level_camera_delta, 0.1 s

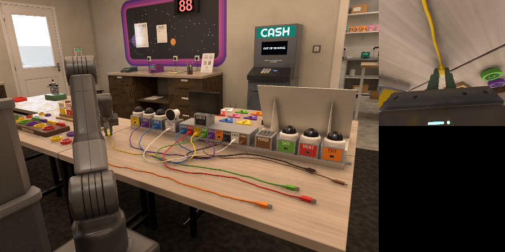R -456 428 1323, -16 87 46, -94 0 -33, 14. Base. Camera 453, -1 29 96, 100 3 0

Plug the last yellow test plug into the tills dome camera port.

R504476502500505500486 B500500500
